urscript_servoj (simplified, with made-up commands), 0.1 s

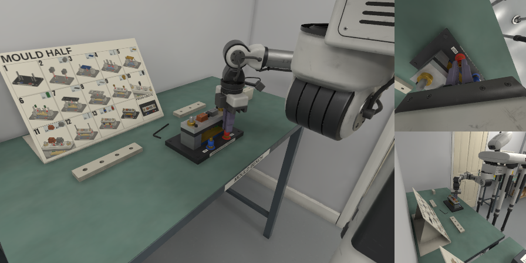R joints 94 87 -88 140 -91 94 156, 526 -131 55, 0 0 -100, -93 36 0, 8. Torso joints 676. Base. Camera 137 403 418, 60 -62 -51, -70 -71 4
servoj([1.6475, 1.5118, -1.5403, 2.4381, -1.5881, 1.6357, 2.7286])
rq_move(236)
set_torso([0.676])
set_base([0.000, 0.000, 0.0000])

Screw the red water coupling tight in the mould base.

servoj([1.6464, 1.5098, -1.5408, 2.4344, -1.5894, 1.6370, 2.7756])
rq_move(254)
